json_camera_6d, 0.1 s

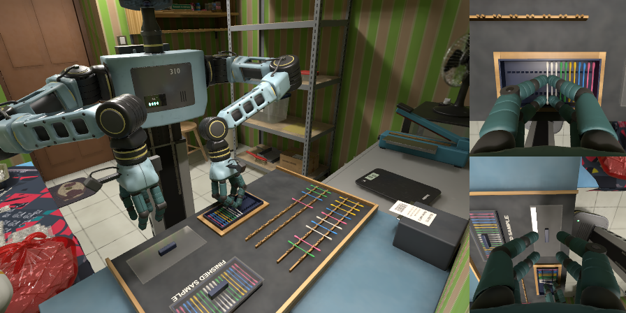R -192 126 563, 4 90 43, -68 -29 67, 26, tips 19 -21 131, 19 21 131, -19 21 131, -19 -21 131. L -7 133 766, 24 95 22, -73 32 -60, 0, tips 19 6 130, 19 -7 130, -19 -9 131, -19 8 131. Base. Camera 492, -4 -90 -43
{"right": {"position": [-0.192, 0.126, 0.563], "rotation": [-0.731, 0.321, -0.603, -0.682, -0.290, 0.672], "gripper": 0.026, "thumb": [0.019, -0.021, 0.131], "index": [0.019, 0.021, 0.131], "middle": [-0.019, 0.021, 0.131], "ring": [-0.019, -0.021, 0.131]}, "left": {"position": [-0.007, 0.133, 0.766], "rotation": [0.639, 0.021, -0.769, -0.732, 0.323, -0.600], "gripper": 0.000, "thumb": [0.019, 0.006, 0.130], "index": [0.019, -0.007, 0.130], "middle": [-0.019, -0.009, 0.131], "ring": [-0.019, 0.008, 0.131]}, "base": [0.000, 0.000, 0.000]}

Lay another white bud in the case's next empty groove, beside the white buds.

{"right": {"position": [-0.192, 0.126, 0.563], "rotation": [-0.731, 0.320, -0.603, -0.682, -0.290, 0.672], "gripper": 0.026, "thumb": [0.019, -0.021, 0.131], "index": [0.019, 0.021, 0.131], "middle": [-0.019, 0.021, 0.131], "ring": [-0.019, -0.021, 0.131]}, "left": {"position": [-0.007, 0.133, 0.766], "rotation": [0.639, 0.020, -0.769, -0.732, 0.322, -0.600], "gripper": 0.006, "thumb": [0.019, 0.012, 0.131], "index": [0.019, -0.012, 0.131], "middle": [-0.019, -0.012, 0.131], "ring": [-0.019, 0.012, 0.131]}, "base": [0.000, 0.000, 0.000]}
